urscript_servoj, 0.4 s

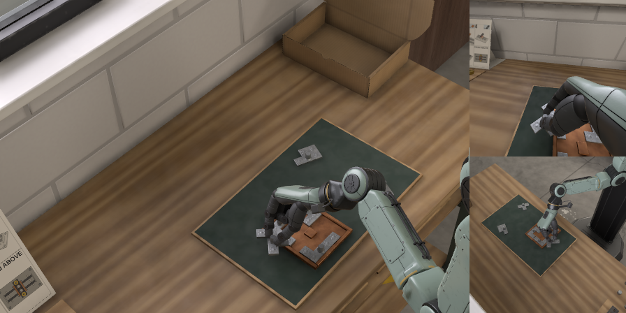R joints 24 -1 98 38 -67 -10, 560 -38 76, 8 52 -85, 99 -16 0, 0, tips 19 43 149, 22 71 150, 8 54 77, -14 51 68. Torso joints 794. Base. Camera -140 700 1479, 49 -45 -74, -71 -70 -5
servoj([0.4275, -0.0252, 1.7087, 0.6547, -1.1714, -0.1791])
rq_move(255)
set_thumb([0.019, 0.043, 0.149])
set_index([0.022, 0.071, 0.150])
set_middle([0.008, 0.054, 0.077])
set_ring([-0.014, 0.051, 0.068])
set_torso([0.794])
set_base([0.000, 0.000, 0.0000])

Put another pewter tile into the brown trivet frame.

servoj([0.3091, -0.1609, 1.8427, 0.3032, -0.9139, 0.3660])
rq_move(254)
set_thumb([0.021, 0.060, 0.143])
set_index([0.024, 0.055, 0.145])
set_middle([0.008, 0.054, 0.076])
set_base([0.000, 0.000, 0.0003])
